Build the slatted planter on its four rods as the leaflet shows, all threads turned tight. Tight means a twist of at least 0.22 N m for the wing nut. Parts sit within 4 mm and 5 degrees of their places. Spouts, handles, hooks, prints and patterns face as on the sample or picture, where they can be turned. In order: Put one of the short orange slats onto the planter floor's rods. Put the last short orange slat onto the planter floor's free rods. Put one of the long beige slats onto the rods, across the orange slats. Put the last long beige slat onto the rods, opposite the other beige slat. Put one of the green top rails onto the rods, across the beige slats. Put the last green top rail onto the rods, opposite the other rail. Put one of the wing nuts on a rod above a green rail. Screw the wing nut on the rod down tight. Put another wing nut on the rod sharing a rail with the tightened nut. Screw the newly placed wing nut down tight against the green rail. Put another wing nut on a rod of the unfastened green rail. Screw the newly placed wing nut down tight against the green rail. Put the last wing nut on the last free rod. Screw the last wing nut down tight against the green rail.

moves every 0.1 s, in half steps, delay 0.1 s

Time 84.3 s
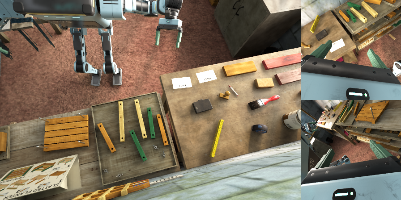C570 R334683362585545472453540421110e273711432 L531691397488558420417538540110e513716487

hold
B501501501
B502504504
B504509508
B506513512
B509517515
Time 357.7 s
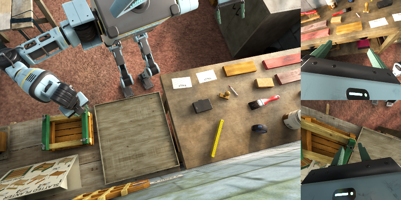C570 R428704311498600500572501569042e364661351 L625691441525558422408538499110e569716514

R500500500500500500465
hold
hold
hold
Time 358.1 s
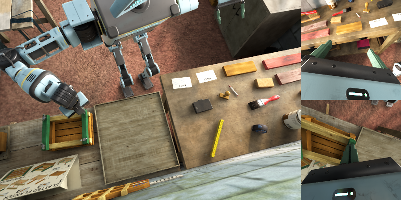C570 R428704311498600500572501570003e364661351 L625691441525558422408538499110e569716514

R499500498500508500500
R499500498500546500500
R499500498498586501500
R499500498498606501500
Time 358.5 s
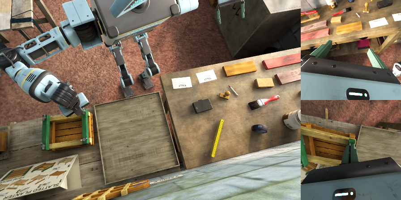C570 R428704311499600500586501551002e364661351 L625691441525558422408538499110e569716514

R499500498498610501500
R497500499497612502500
R497500499497610502500
R497500499497610502500
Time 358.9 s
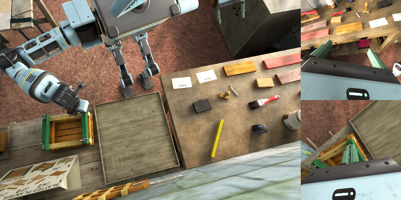C570 R428705311499600501596501473002e364662351 L625691441525558422408538499110e569716514

R497500499497610502500
R496500498496612505500e500494500 Le500500500
R497500499496612505500
R496500500496612505500
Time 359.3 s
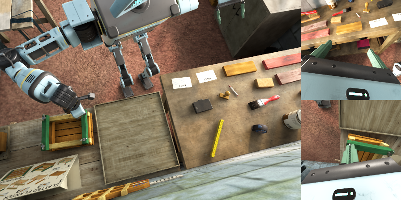C570 R428705310500600502546501411002e364661351 L625691441525558422408538499110e569716514

R496500500497610507500
R496500500499610506500
R497500502500610507500
R498500501500610507500
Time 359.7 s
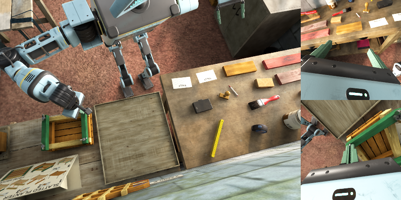C570 R428705310501600500466500406002e363661352 L625691441525558422408538499110e569716514

R499500503502610506500
R499500503502610503500
R499500503502610503500
R499500503501608502500
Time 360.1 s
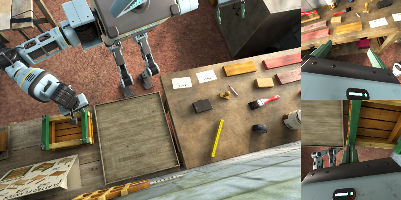C570 R428705310500600499408499461002e363661352 L625691441525558422408538499110e569716514

R502500503501608502500
R502500503501608502500
R501500502500610500500
R501500502500610500500e500494500 Le500500500
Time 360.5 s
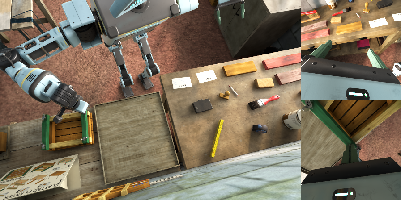C570 R428705310499600499408499540002e364662352 L625691441525558422408538499110e569716514

R503500501498610501500
R503500501498608501500
R502500499498610501500
R502500499497610502500
